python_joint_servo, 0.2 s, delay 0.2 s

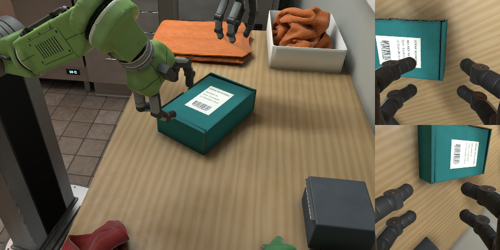R joints 15 -18 77 61 96 -145 -12, 509 -161 209, 18 54 -82, 26 78 57, 54, tips 18 -35 146, 18 35 146, -18 35 146, -18 -35 146. L joints -1 13 83 11 63 -142 -53, 572 153 209, -5 -13 -99, 37 92 -14, 50, tips 18 33 147, 18 -33 147, -18 -33 147, -18 33 147. Torso joints 828. Base. Camera 709 -727 613, -22 75 -63, 96 28 0
right.servo_j([0.257, -0.320, 1.344, 1.058, 1.671, -2.532, -0.202])
right.gripper.move(0.054)
right.move_thumb(0.018, -0.035, 0.146)
right.move_index(0.018, 0.035, 0.146)
right.move_middle(-0.018, 0.035, 0.146)
right.move_ring(-0.018, -0.035, 0.146)
left.servo_j([-0.024, 0.223, 1.453, 0.195, 1.105, -2.475, -0.921])
left.gripper.move(0.050)
left.move_thumb(0.018, 0.033, 0.147)
left.move_index(0.018, -0.033, 0.147)
left.move_middle(-0.018, -0.033, 0.147)
left.move_ring(-0.018, 0.033, 0.147)
torso.move(0.828)
base.move(0.000, 0.000, 0.000)

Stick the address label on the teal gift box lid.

right.servo_j([0.256, -0.322, 1.346, 1.059, 1.671, -2.533, -0.201])
right.gripper.move(0.055)
right.move_middle(-0.018, 0.036, 0.146)
right.move_ring(-0.018, -0.036, 0.146)
left.servo_j([-0.024, 0.224, 1.454, 0.194, 1.107, -2.476, -0.920])
left.move_index(0.018, -0.034, 0.147)
